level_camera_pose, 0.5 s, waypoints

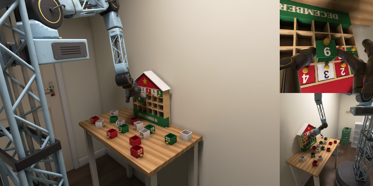R -26 358 1245, 32 65 69, -84 -15 53, 46, tips 0 -36 176, 30 95 176, 0 33 178, -30 96 176. Camera 562, -2 25 97, 100 7 0
R493589561532565569416485553046t500500500i500500500m500500500r500500500

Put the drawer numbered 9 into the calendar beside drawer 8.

R495588564532572561422483561031t500512497i500499501m500482496
